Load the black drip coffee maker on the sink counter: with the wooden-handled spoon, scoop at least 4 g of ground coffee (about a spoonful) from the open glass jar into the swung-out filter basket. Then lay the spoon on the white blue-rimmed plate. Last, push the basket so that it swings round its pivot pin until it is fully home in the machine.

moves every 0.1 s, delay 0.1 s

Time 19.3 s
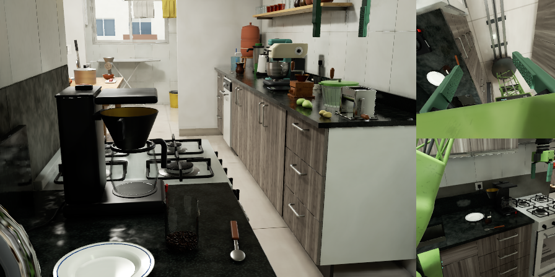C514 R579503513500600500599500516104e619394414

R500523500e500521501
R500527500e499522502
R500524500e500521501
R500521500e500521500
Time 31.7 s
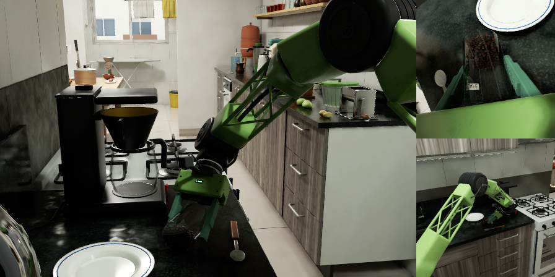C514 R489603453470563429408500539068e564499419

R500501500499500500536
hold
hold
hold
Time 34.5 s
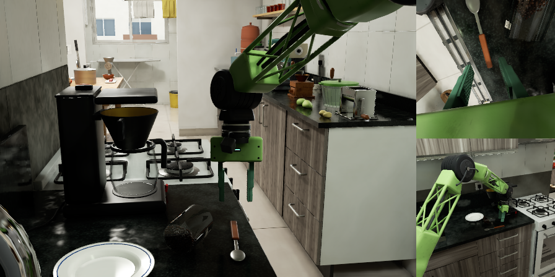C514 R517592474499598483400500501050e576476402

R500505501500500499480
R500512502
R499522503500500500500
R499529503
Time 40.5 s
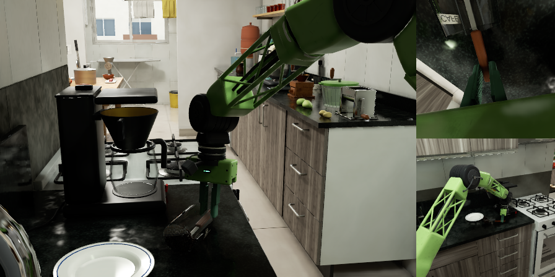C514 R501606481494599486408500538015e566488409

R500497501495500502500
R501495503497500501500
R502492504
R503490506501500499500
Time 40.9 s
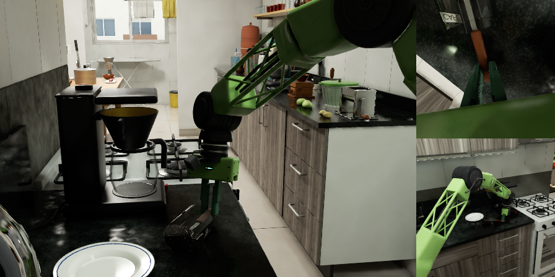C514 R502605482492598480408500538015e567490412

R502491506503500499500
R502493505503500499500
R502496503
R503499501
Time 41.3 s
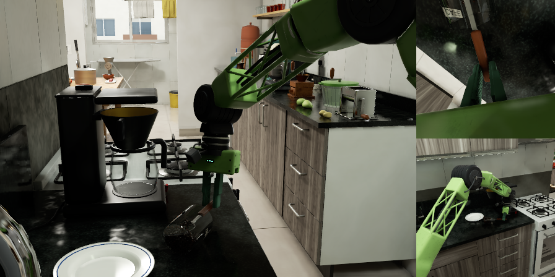C514 R503601485493598484408500538015e568488411

R504499499
R499500500
R493500503
R495501502
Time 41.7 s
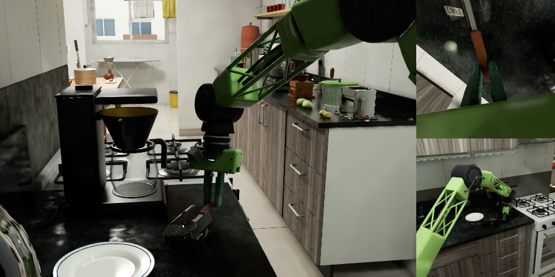C514 R503601485493598484408500538015e569488411

R502500499
hold
hold
hold
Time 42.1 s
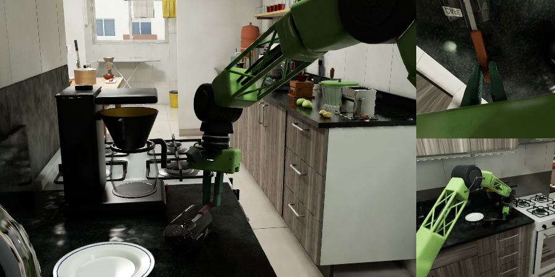C514 R503601485493598484408500538015e568488411

hold
hold
hold
hold
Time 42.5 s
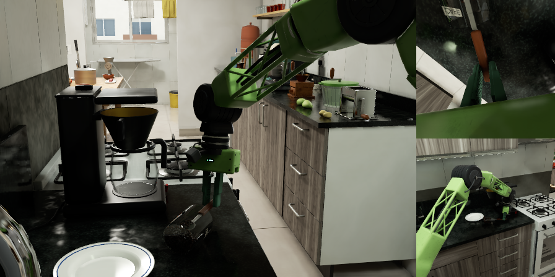C514 R503601485493598484408500538015e568488411

hold
hold
hold
hold
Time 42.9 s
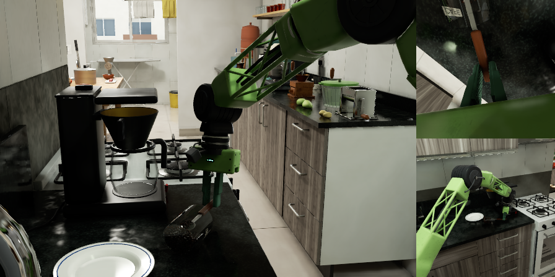C514 R503601485493598484408500538015e568488411

hold
hold
R501500503
R503500507
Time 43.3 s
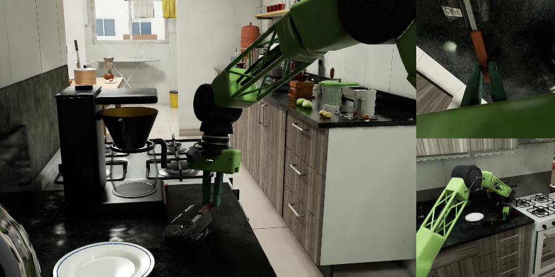C514 R503601485493598484408500538015e568488411

R506500513
R508499518
R510498524
R511498528
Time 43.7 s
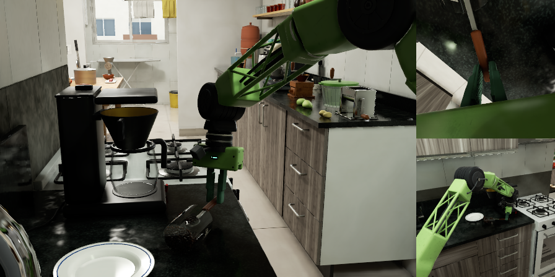C514 R506601491493598483408500538015e569490414

R513497529501501500500
R515496527501503500500
R516489520500507500500
R517482513500511500500
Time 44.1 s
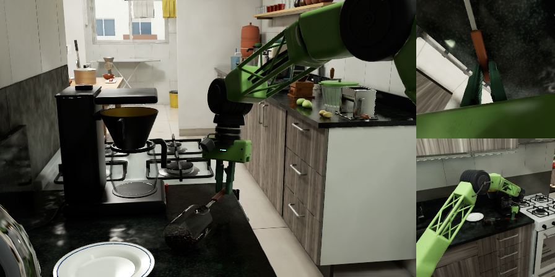C514 R511599503493598484409500541015e572495421

R516474504500514500500
R514468498500517500500
R511465495500518500500
R509463493500517500500
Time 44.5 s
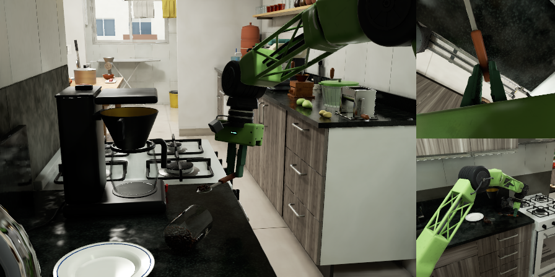C514 R518588504489598486420500561015e579489419

R505462491500516500500
R502462491500516499500
R499462490499515500500
R498463488499515500500
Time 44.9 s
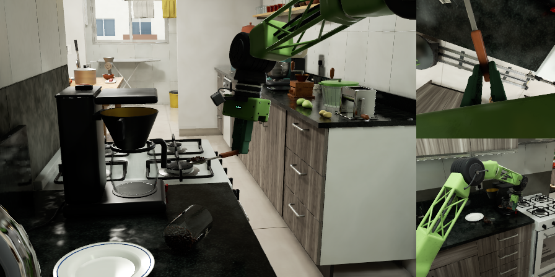C514 R520572500487599489437500578015e584480412

R497462487500516500500
R495462485500516500500
R493463483500516500500
R492465481500517500500
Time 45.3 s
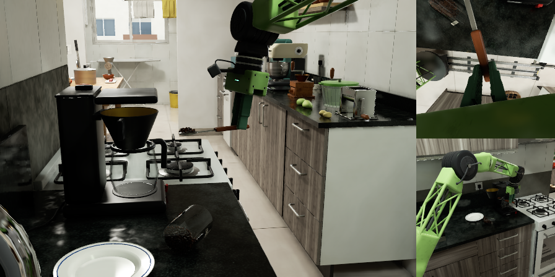C514 R518555495484598493457500590015e586472403

R490468480500517500500
R488473481500516500500
R482480484500513500500
R476486487501509500500
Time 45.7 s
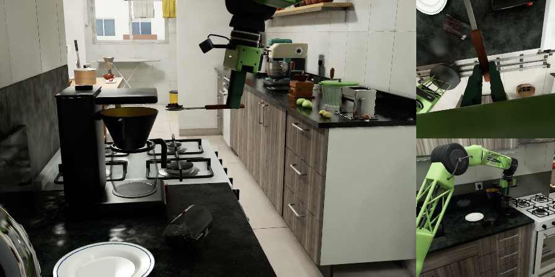C514 R513543486483599497481500598015e587465394

R471492492502505501500
R468496496504502501500
R470498500507500501500
R474499501511500500500
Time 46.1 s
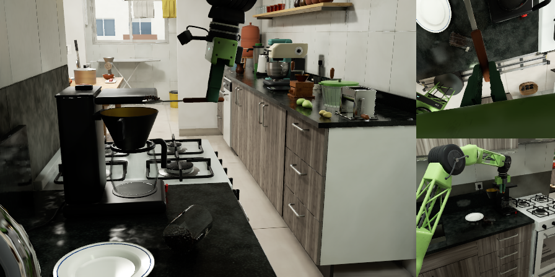C514 R501539484483598502487495599015e582466390

R480498502515500500500
R484498503519499500500
R489497504522498500500
R493495504523498499500
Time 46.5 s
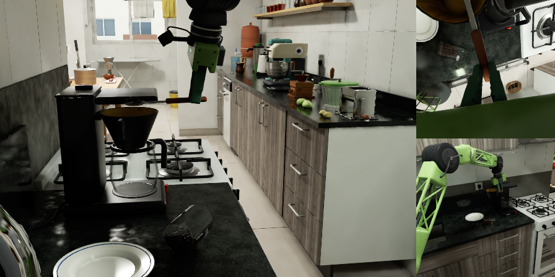C514 R493539485483595525486473595015e578464384

R495494505524498498500
R496494504525498498500
R497494502523497499500
R498494501520497499500
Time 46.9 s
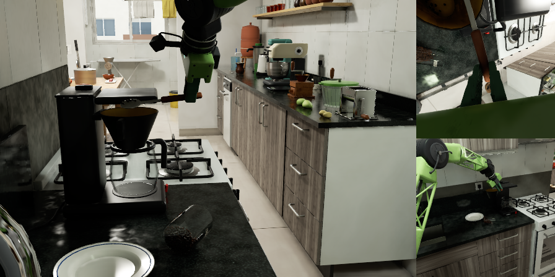C514 R490537487484582555483443580015e579458373

R499495502518498499500
R497495501517498499500
R497495501516498499500
R498496501514499499500
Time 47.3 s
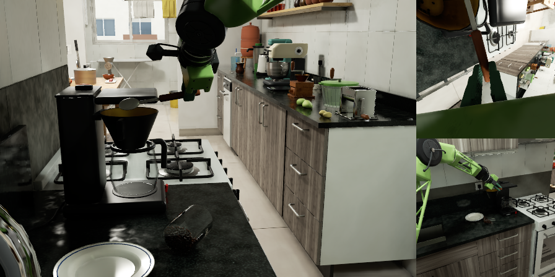C514 R489534487482565574479424562015e580455367

R498497500511499499500
R499498499507499499500
R500499500
R500500501501500500500
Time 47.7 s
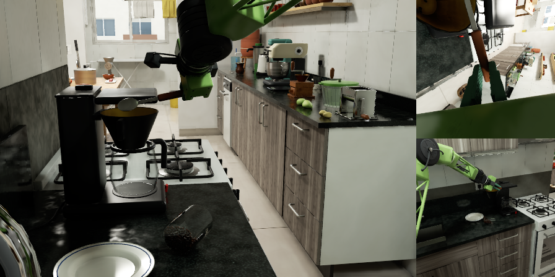C514 R489533487482555582477417551015e580454364

hold
hold
R508499499497501500500
R517499499493501501500
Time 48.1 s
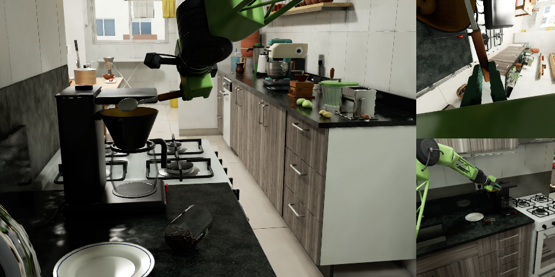C514 R489533487482555582477417551015e580454365

R528498499489501502500
R535498498487502502500
R538500499486501502500
R537508503485498501500
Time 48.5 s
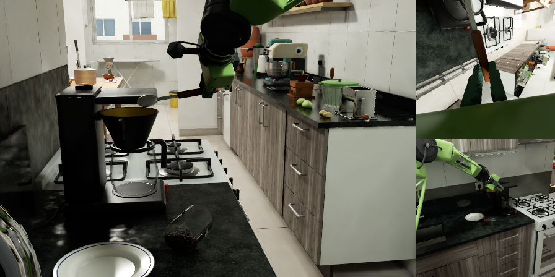C514 R501533487483567573481425564015e587451364

R537516508485495500500
R533526513487492499500
R528533516490490498500
R523539519491488498500
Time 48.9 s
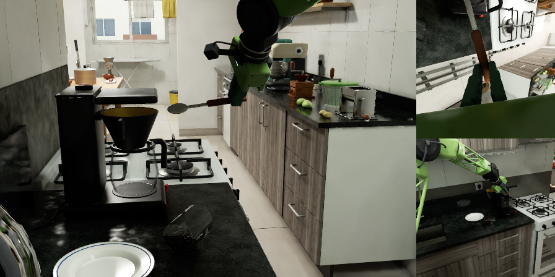C514 R516541491477579556474439575015e596449368

R520540518490487497500
R518540518490486496500
R512547519489484494500
R509553521487481493500
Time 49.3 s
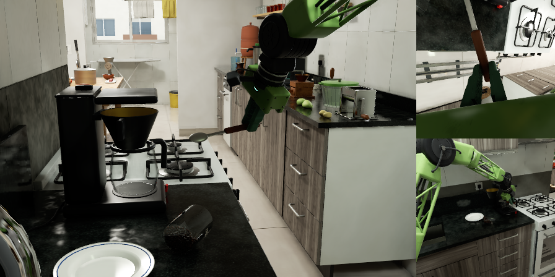C514 R524558498472588540456452576015e597455381

R501558521486479491500
R494556518487478490500
R486552513488477489500
R480549508488477487500
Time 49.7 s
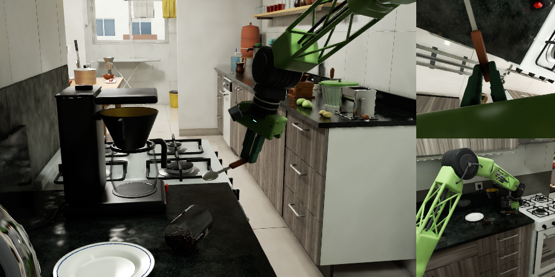C514 R524582506477596513429474565015e591470403

R475545502490478487500
R472538491493481487500
R474527481497486489500
R478516472501492493500
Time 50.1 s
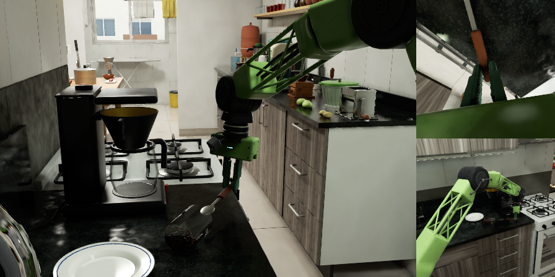C514 R513600505494600495410497543015e576490418

R484507468503497497500
R487502468
R488502471
R490503475
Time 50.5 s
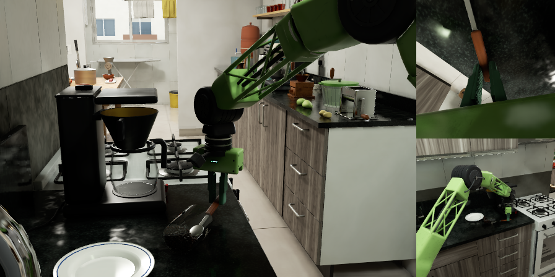C514 R506603492499600498408500538015e568488411

R491502477498500500500
R492503481496500501500
R494506486495500502500
R496506490495500502500
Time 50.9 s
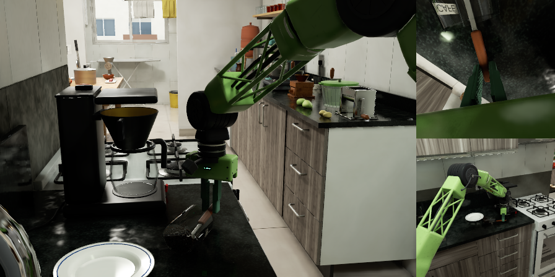C514 R503605483498600495408500538015e566486407

R497504494496500502500
R499502498497500502500
R500502500497500502500
R500501500495500502500
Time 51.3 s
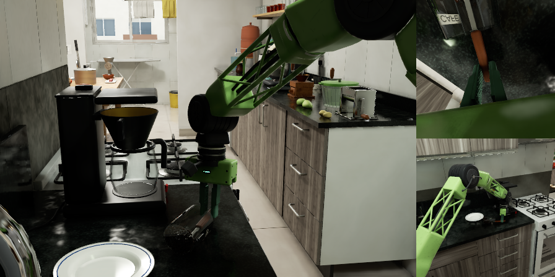C514 R502606481495599489408500538015e566487408

R500500500494500502500
R501499501494500502500
R501497501495500502500
R501494503
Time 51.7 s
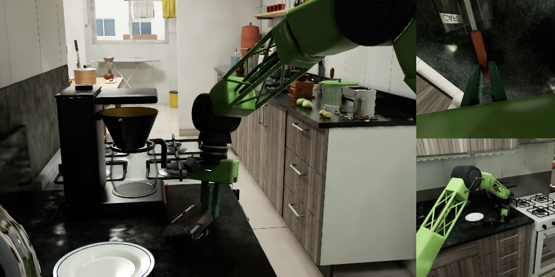C514 R502606482493598482408500538015e567489411

R502492504
R502490506502500499500
R502491507503500499500
R502493505
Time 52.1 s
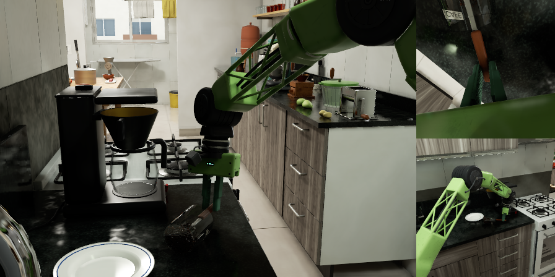C514 R502603484493598482408500538015e568489412

R503497503502500499500
R504499500
hold
R497500502
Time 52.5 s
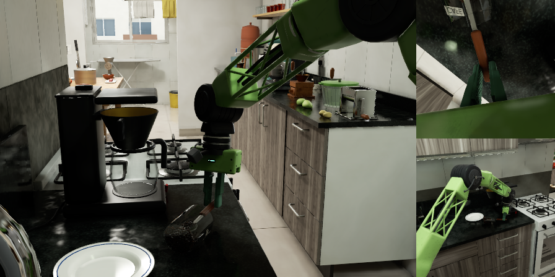C514 R504601484494599484408500538015e569488411

R492500503
R497500501
R503500498
hold
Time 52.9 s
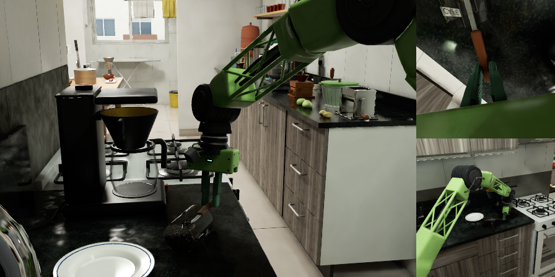C514 R503601485494599484408500538015e568488411

hold
hold
hold
hold
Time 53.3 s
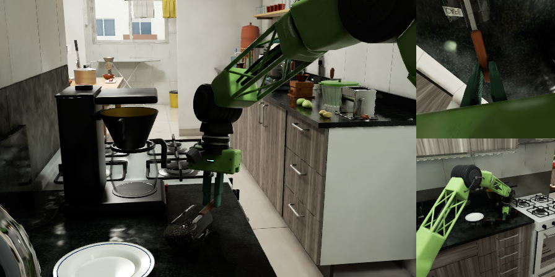C514 R503601485494599484408500538015e568488411

hold
hold
hold
hold
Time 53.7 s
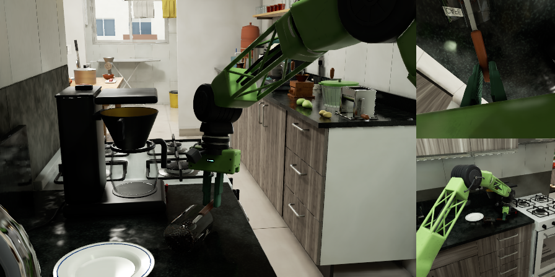C514 R503601485494599484408500538015e568488411

R501500503
R503499507
R506499513
R508499518
R510500525
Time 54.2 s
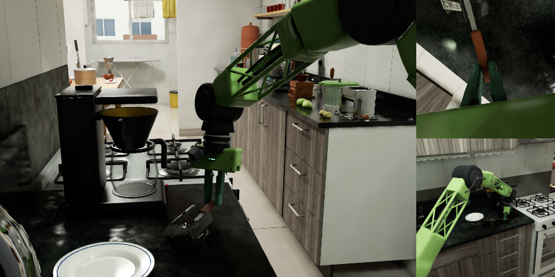C514 R504601487494599484408500538015e569489412

R512499528
R513497529500502500500
R514495526500503500500
R515490520500506500500
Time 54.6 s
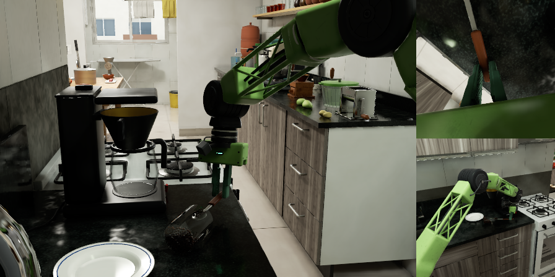C514 R509600499494599484408500539015e571494419

R517482513500511500500
R517473505500515500500
R514468498500517500500
R511465493500517500500
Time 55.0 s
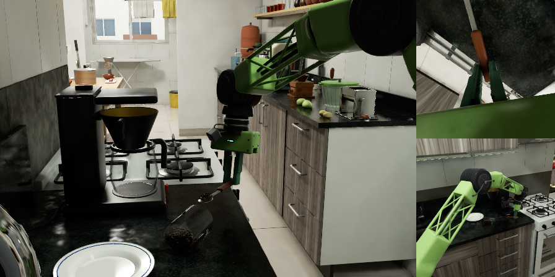C514 R516593505491598485415500552015e577492421

R509463492500517500500
R505462491500516500500
R502462490500516500500
R500462489500516500500
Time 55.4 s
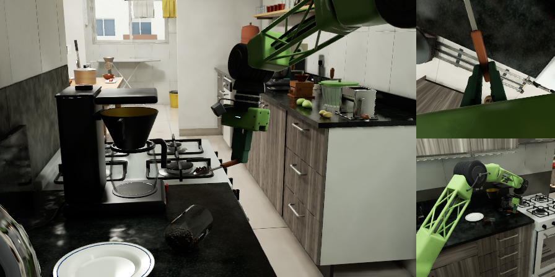C514 R520578502488599488431500572015e583482413

R498462488500516500500
R496462486500516500500
R495463484499516500500
R493463482499516500500
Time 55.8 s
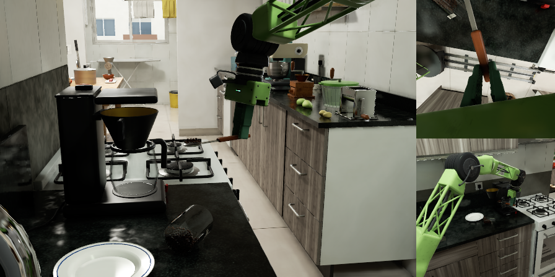C514 R519561496485599492450500587015e586473405

R491465481500517500500
R489468480500517500500
R488472481500516500500
R482479484501512500500
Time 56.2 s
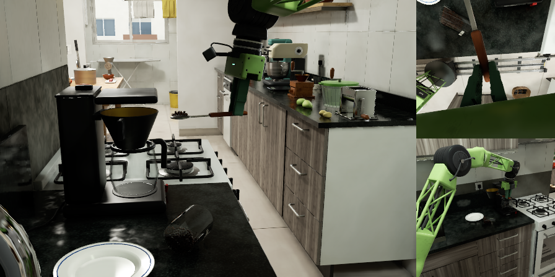C514 R515546488484599495473500596015e587466395

R476486487501509501500
R471493492502505501500
R469497496504502500500
R470499499507500500500
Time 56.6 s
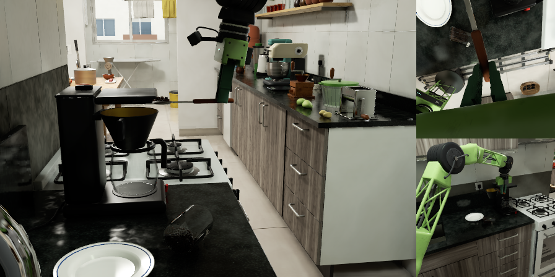C514 R506540483483598500487498599015e584464390

R475498501511499501500
R481498502515499501500
R484497503519499500500
R489496504522499499500
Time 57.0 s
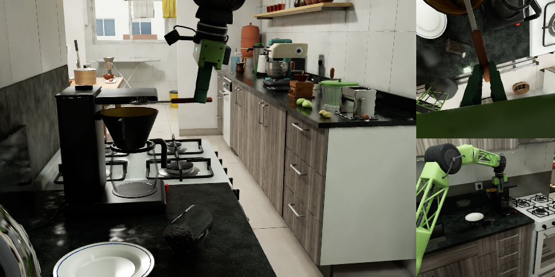C514 R495539483482597514486484598015e579464386

R492496505523499499500
R495495504525498499500
R496494504525497498500
R497493502523497498500
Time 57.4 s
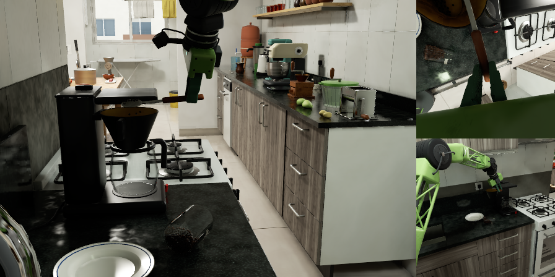C514 R491538485483588544484453587015e580458375

R498495502520498499500
R498495502518498499500
R498495501517498499500
R498496500516498499500
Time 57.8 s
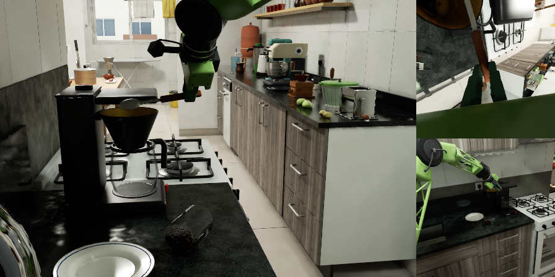C514 R490535486483571568480430568015e581455367

R498497500514498499500
R498497500510499499500
R499498500507499499500
R500499500
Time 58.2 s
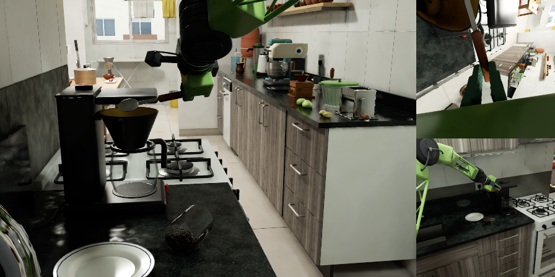C514 R489534486482557580478418553015e580454364

R500499500501500500500
hold
R500500500
R503500500499500500500
R510499501496501501500
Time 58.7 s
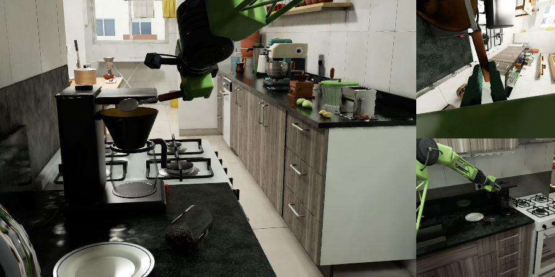C514 R489533486482554582477417550015e580454364

R520498501492501501500
R529498501488502502500
R534498500486502502500
R536502502486500502500
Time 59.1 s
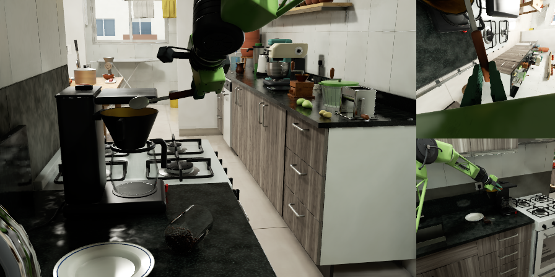C514 R497533486483562576479422559015e585451363

R536510506486497501500
R536519510486495500500
R531529514488492499500
R527535517490489498500
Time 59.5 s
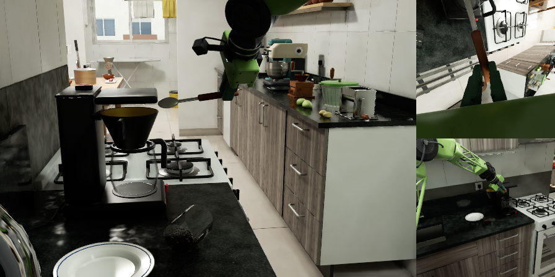C514 R512537489479576562478435573015e595449366

R523539518490488497500
R519540518490487496500
R516541518490486496500
R512547520489483494500
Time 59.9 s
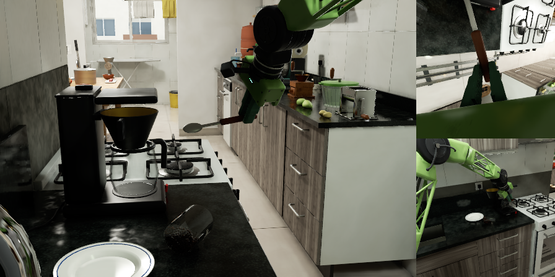C514 R522553496474585545463448577015e597453378

R508554522487480492500
R499558520486478491500
R493556517487477490500
R484551511488477489500
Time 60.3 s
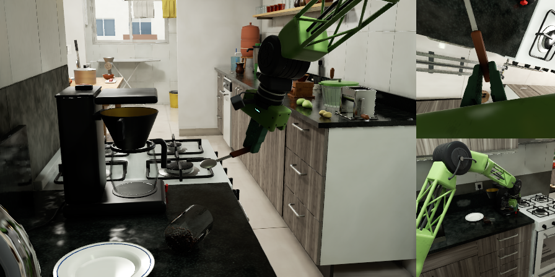C514 R525575505474594521438467571015e593467399

R478549507488477487500
R474543500491479486500
R472534489495483487500
R475522478500488490500
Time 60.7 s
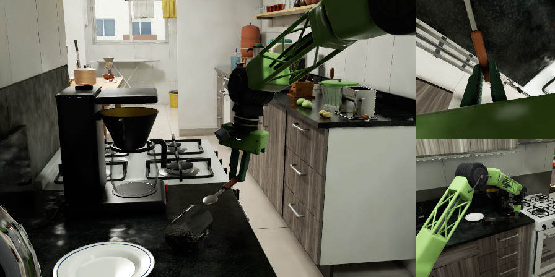C514 R517596508489599498413491549015e579487417

R480511471504494493500
R484504468505498496500
R486501469
R488502472
